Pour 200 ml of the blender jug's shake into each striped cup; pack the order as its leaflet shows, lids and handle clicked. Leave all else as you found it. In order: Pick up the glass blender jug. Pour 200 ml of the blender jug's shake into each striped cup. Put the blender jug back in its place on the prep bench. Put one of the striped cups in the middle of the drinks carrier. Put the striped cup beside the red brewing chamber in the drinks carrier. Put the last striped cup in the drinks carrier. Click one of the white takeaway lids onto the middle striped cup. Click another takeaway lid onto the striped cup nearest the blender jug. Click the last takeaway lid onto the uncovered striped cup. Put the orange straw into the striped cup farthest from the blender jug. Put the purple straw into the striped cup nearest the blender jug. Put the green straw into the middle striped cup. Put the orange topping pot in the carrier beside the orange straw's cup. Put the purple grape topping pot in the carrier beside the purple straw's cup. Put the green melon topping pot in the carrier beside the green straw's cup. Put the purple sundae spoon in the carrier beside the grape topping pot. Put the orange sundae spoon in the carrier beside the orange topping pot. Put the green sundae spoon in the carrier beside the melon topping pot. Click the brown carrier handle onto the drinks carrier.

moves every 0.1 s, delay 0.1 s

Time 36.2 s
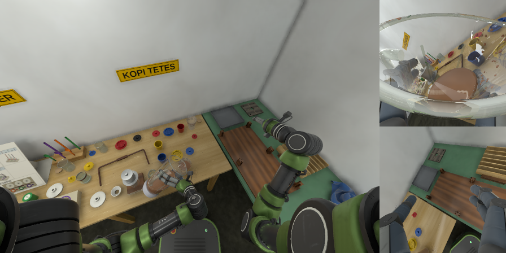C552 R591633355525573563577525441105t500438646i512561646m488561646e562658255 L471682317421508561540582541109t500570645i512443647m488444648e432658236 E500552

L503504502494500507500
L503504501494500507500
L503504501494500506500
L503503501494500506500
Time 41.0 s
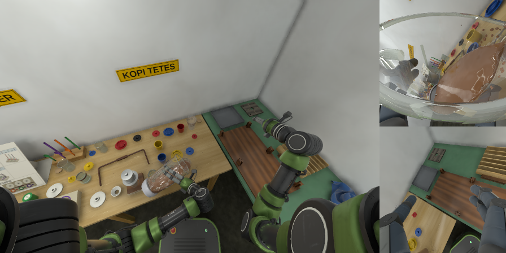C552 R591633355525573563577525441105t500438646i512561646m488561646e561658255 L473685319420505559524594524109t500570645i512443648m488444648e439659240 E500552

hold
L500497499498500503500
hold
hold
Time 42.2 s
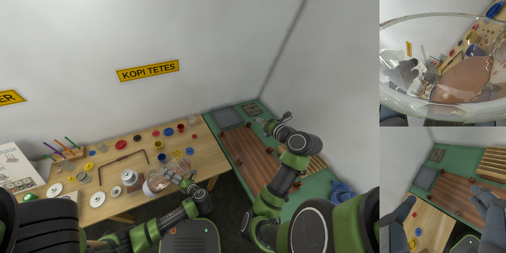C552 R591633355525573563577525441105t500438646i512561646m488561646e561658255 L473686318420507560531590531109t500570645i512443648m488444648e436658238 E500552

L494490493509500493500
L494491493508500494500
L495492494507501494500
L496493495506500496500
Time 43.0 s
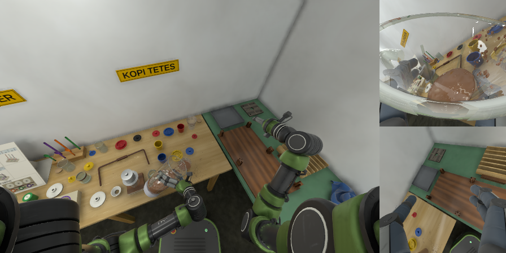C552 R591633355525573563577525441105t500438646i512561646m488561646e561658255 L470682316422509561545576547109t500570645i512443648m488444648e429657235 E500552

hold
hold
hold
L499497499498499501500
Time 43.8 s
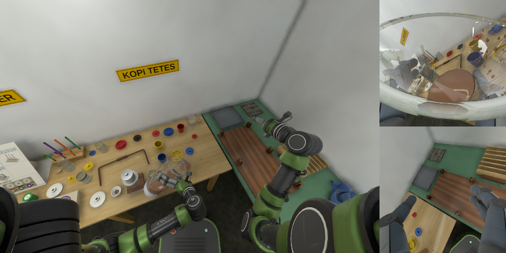C552 R591633355525573563577525441105t500438646i512561646m488561646e562658255 L470682316420512559545577546109t500570645i512443648m488444648e430658236 E500552

L500495500490492501500
L500496501489492502500t500459506
L500498501488493504500
L502500501488494505500
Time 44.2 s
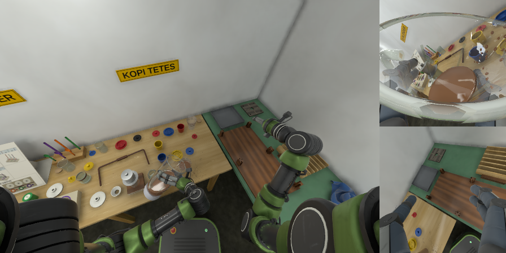C552 R591633355525573563577525441105t500438646i512561646m488561646e561658255 L469681316415518550541581541109t500570645i512443648m488444648e436658238 E500552

L502502502488495505500
L503503502489496505500
L503504502490498506500
L503504502492499506500
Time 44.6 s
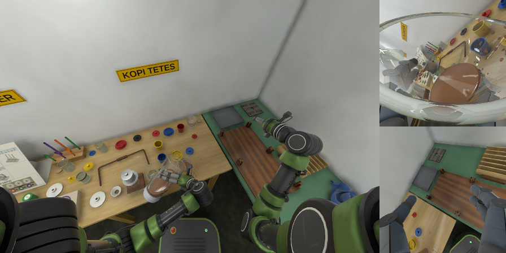C552 R591633355525573563577525441105t500438646i512561646m488561646e561658255 L470683317412520543536587533109t500571645i512443648m488444648e441659241 E500552

L503504502493500506500
L503503501494500505500
L502502500
L501501500496500503500
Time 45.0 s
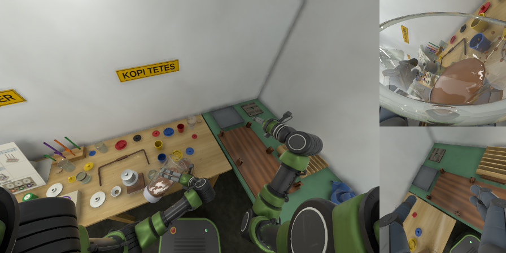C552 R591633355525573563577525441105t500438646i512561646m488561646e561658255 L471685318411518541531591528110t500571645i512443648m488444648e443659242 E500552

L501500500497500503500
hold
hold
hold
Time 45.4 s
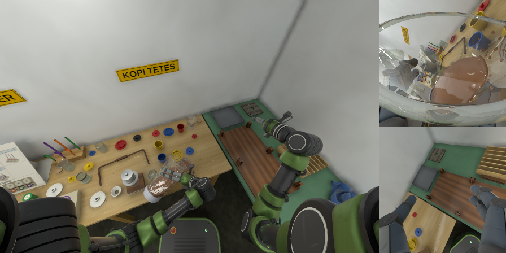C552 R591633355525573563577525441105t500438646i512561646m488561646e561658255 L471686318410517541530592526110t500571645i512443648m488444648e444659243 E500552

hold
hold
hold
hold
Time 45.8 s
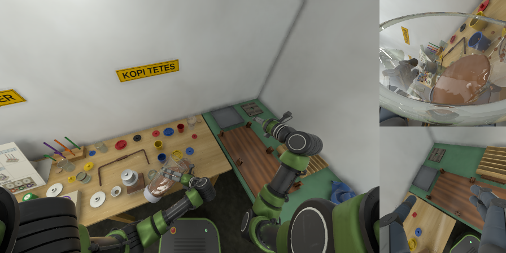C552 R591633355525573563577525441105t500438646i512561646m488561646e561658255 L471686318410517541530592527110t500571645i512443648m488444648e444659243 E500552

hold
hold
hold
hold
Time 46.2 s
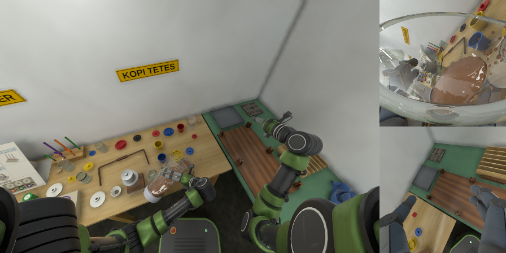C552 R591633355525573563577525441105t500438646i512561646m488561646e561658255 L471686318411517541530592527110t500571645i512443648m488444648e444659243 E500552

hold
hold
hold
hold
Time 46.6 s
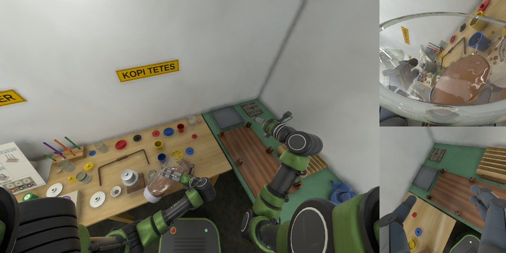C552 R591633355525573563577525441105t500438646i512561646m488561646e561658255 L471686318411517541530592527110t500571645i512443648m488444648e444659243 E500552

hold
hold
hold
hold
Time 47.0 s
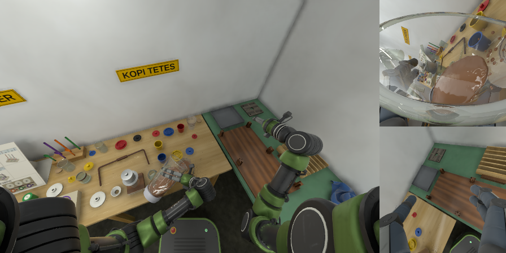C552 R591633355525573563577525441105t500438646i512561646m488561646e561658255 L471686318411517541530592527110t500571645i512443648m488444648e444659243 E500552

hold
hold
hold
hold
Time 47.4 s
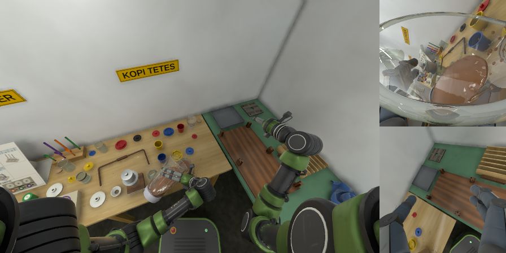C552 R591633355525573563577525441105t500438646i512561646m488561646e561658255 L471686318411517541530592527110t500571645i512443648m488444648e444659243 E500552

hold
hold
L500498499497500503500
L500497499496500504500
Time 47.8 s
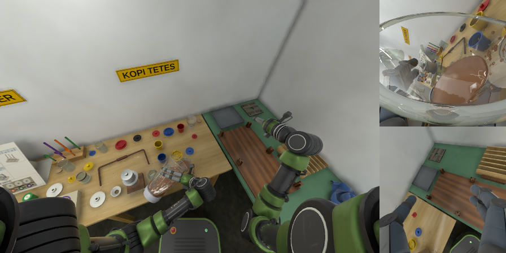C552 R591633355525573563577525441105t500438646i512561646m488561646e561658255 L471686318410517541530592527110t500571645i512443648m488444648e444659243 E500552

L501496500495500505500
L501495500494500506500
L501495500494499506500
L501495500494499506500
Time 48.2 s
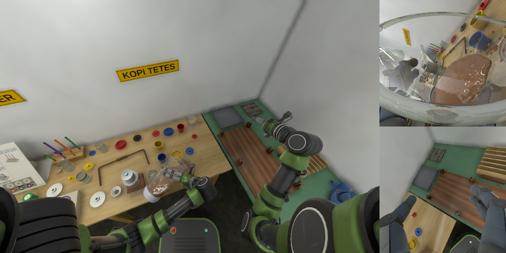C552 R591633355525573563577525441105t500438646i512561646m488561646e561658255 L472686319410516541527593524110t500571645i512443648m488444648e445659244 E500552

L501495500495500505500
L501495499495500504500
hold
hold
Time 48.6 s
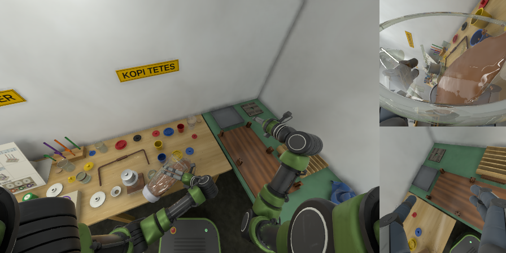C552 R591633355525573563577525441105t500438646i512561646m488561646e561658255 L472685319409513540522596519110t500571645i512443648m488444648e447659245 E500552

hold
hold
hold
hold
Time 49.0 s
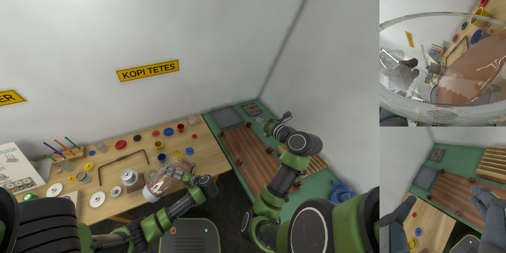C552 R591633355525573563577525441105t500438646i512561646m488561646e561658255 L472685319409513539522596519110t500571645i512443648m488444648e447659245 E500552

Lt500458505i500537498m500531498
L499498499499500501500
L499499498500500500500
L498500498502500498500
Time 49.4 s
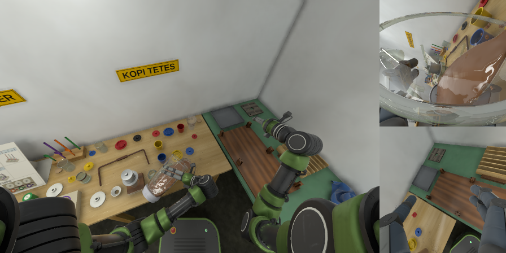C552 R591633355525573563577525441105t500438646i512561646m488561646e561658255 L472685319409514539523595519109t500570645i512443648m488444648e447659245 E500552

L498501497503500497500
L498500497505500495500
L497498496506500494500
L496495495507500492500
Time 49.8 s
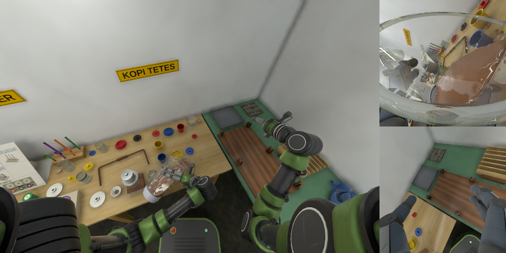C552 R591633355525573563577525441105t500438646i512561646m488561646e561658255 L472686318410516540527593524109t500570645i512443648m488444648e445659244 E500552

L495492494508500492500
L495491493508500492500
L495492493508501493500
L495493493506501494500
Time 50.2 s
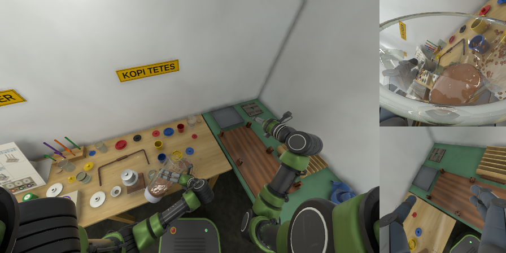C552 R591633355525573563577525441105t500438646i512561646m488561646e561658255 L470684317412522543539585536109t500570645i512443648m488444648e439659239 E500552

L496494494505500495500
L497494496503500497500
L498495497502500499500
L499496498500500500500
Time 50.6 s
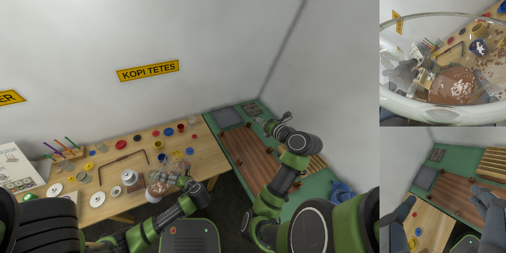C552 R591633355525573563577525441105t500438646i512561646m488561646e562658255 L469683316414525545545579542109t500570645i512443648m488444648e436658238 E500552

hold
hold
hold
hold
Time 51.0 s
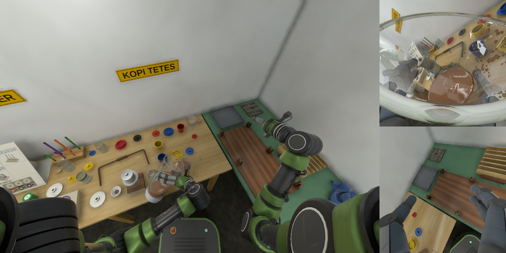C552 R591633355525573563577525441105t500438646i512561646m488561646e561658255 L469683315415526545546578543109t500570645i512443648m488444647e435658237 E500552

L503479500
L506460502
L507437503
L505426503
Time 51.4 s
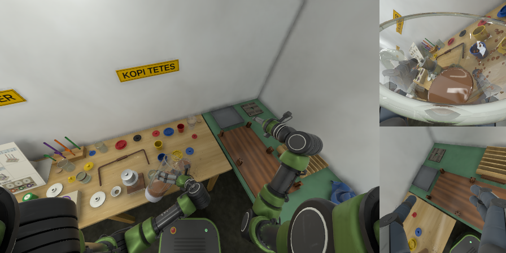C552 R591633355525573563577525441105t500438646i512561646m488561646e562658255 L470675316415526545546578543109t500570645i512443648m488444647e437658238 E500552

L497420506499498501500
L488423512501497500500
L474437528503493499500
L463454543505491498500
